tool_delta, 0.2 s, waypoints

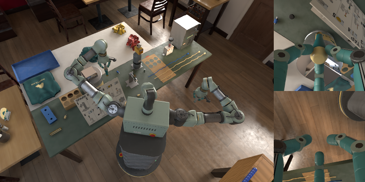R 534 1121 636, 0 100 0, -99 0 15, 31, tips 0 -24 147, 20 12 147, -20 12 146. L -230 986 848, 0 100 0, 28 0 -96, 25, tips 0 20 146, 18 -10 146, -19 -11 146. Base. Camera 1385, 2 85 53, 100 -3 0

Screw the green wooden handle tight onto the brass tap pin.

R500501500500500500499t500501500i500500500m499500500 L499500500500500500485t500487494i483510491m518510490 B519473489
